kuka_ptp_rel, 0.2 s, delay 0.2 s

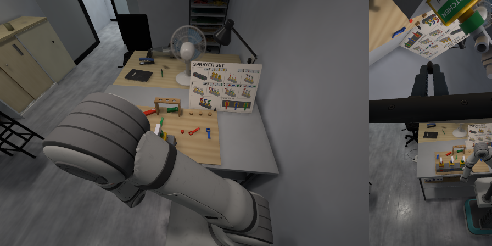R joints -84 38 137 -69 85 31, 296 246 934, 89 -45 -12, 43 69 59, 8. Torso joints 463. Base. Camera -1 158 1489, 62 7 -78, 11 -99 0

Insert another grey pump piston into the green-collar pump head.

PTP_REL {A1 -1.51, A2 0.15, A3 2.15, A4 -8.84, A5 1.85, A6 -10.82}
GRIP(0.0)
